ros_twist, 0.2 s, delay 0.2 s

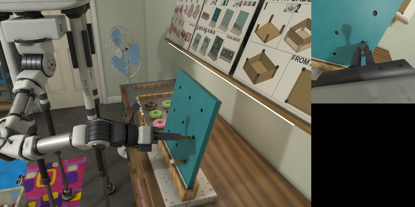R 680 470 1033, -7 97 -23, 81 19 55, 13. Base. Camera 1241 321 1430, -89 14 -44, 17 98 -2

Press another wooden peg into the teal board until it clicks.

twist: {linear: {x: 0.000, y: 0.004, z: 0.000}, angular: {x: 0.00, y: 0.00, z: 0.00}}
gripper: {position: 0.000}
cmd_vel: {linear: {x: 0.000, y: 0.000}, angular: {z: 0.00}}
